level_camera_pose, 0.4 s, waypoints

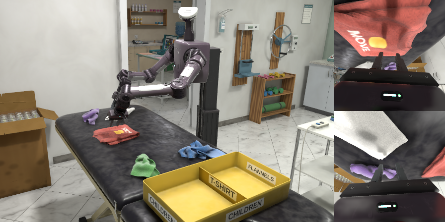R -371 654 2029, -43 89 -13, 49 11 -87, 36. L -314 651 1725, -35 81 46, -86 -9 -50, 35. Base. Camera 1576, 0 31 95, 100 -2 0
R407663757457589487549511413036 L422663681465581546414491450035 B500500500

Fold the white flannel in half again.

R410664756453588506502508400036
